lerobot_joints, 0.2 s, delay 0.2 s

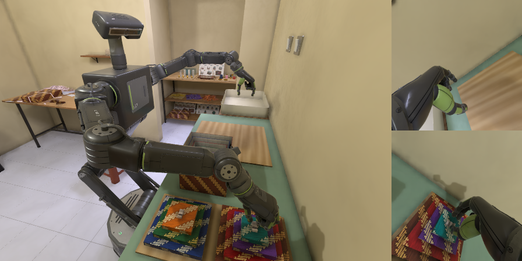R joints 84 47 -92 61 -102 47 -161, 664 -369 113, 0 1 -100, 100 0 0, 21, tips 16 29 125, 24 65 125, 6 65 126, -10 40 66, -22 39 59. L joints 116 55 -110 82 87 -60 29, 603 350 280, 1 0 -100, -100 -1 -1, 43, tips 15 -7 125, 15 -86 126, 6 -44 75, -10 -40 66, -21 -39 60. Torso joints 415. Base. Camera 574 -729 581, -22 85 -47, 97 25 0
{"right_j1.pos": 83.8, "right_j2.pos": 46.8, "right_j3.pos": -91.5, "right_j4.pos": 60.7, "right_j5.pos": -101.7, "right_j6.pos": 47.0, "right_j7.pos": -161.3, "right_grip.pos": 22, "right_thumb_x.pos": 15.5, "right_thumb_y.pos": 29.1, "right_thumb_z.pos": 124.5, "right_index_x.pos": 23.9, "right_index_y.pos": 64.9, "right_index_z.pos": 125.3, "right_middle_x.pos": 6.2, "right_middle_y.pos": 65.1, "right_middle_z.pos": 125.7, "right_ring_x.pos": -10.3, "right_ring_y.pos": 40.3, "right_ring_z.pos": 65.7, "right_little_x.pos": -21.6, "right_little_y.pos": 38.9, "right_little_z.pos": 59.2, "left_j1.pos": 115.8, "left_j2.pos": 55.0, "left_j3.pos": -110.0, "left_j4.pos": 81.8, "left_j5.pos": 86.8, "left_j6.pos": -59.9, "left_j7.pos": 29.2, "left_grip.pos": 44, "left_thumb_x.pos": 14.6, "left_thumb_y.pos": -7.0, "left_thumb_z.pos": 124.8, "left_index_x.pos": 14.8, "left_index_y.pos": -85.8, "left_index_z.pos": 125.7, "left_middle_x.pos": 6.4, "left_middle_y.pos": -43.7, "left_middle_z.pos": 74.7, "left_ring_x.pos": -9.9, "left_ring_y.pos": -40.0, "left_ring_z.pos": 66.5, "left_little_x.pos": -21.3, "left_little_y.pos": -38.9, "left_little_z.pos": 59.8, "t1.pos": 415.2, "forward.pos": 0.0, "left.pos": 0.0, "turn_left.pos": 0.0}

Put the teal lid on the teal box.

{"right_j1.pos": 83.4, "right_j2.pos": 47.0, "right_j3.pos": -91.6, "right_j4.pos": 61.1, "right_j5.pos": -102.0, "right_j6.pos": 46.6, "right_j7.pos": -160.9, "right_grip.pos": 22, "right_thumb_x.pos": 15.6, "right_thumb_y.pos": 28.9, "right_thumb_z.pos": 124.5, "right_index_x.pos": 23.9, "right_index_y.pos": 64.2, "right_index_z.pos": 126.0, "right_middle_x.pos": 6.2, "right_middle_y.pos": 65.2, "right_middle_z.pos": 125.7, "right_ring_x.pos": -10.4, "right_ring_y.pos": 40.6, "right_ring_z.pos": 65.8, "right_little_x.pos": -21.3, "right_little_y.pos": 38.7, "right_little_z.pos": 59.0, "left_j1.pos": 115.8, "left_j2.pos": 55.0, "left_j3.pos": -110.0, "left_j4.pos": 81.8, "left_j5.pos": 86.8, "left_j6.pos": -59.9, "left_j7.pos": 29.2, "left_grip.pos": 44, "left_thumb_x.pos": 14.5, "left_thumb_y.pos": -7.0, "left_thumb_z.pos": 124.8, "left_index_x.pos": 14.9, "left_index_y.pos": -85.9, "left_index_z.pos": 125.7, "left_middle_x.pos": 6.4, "left_middle_y.pos": -43.7, "left_middle_z.pos": 74.8, "left_ring_x.pos": -9.9, "left_ring_y.pos": -40.0, "left_ring_z.pos": 66.6, "left_little_x.pos": -21.0, "left_little_y.pos": -39.0, "left_little_z.pos": 59.9, "t1.pos": 415.2, "forward.pos": 0.1, "left.pos": 0.0, "turn_left.pos": 0.0}
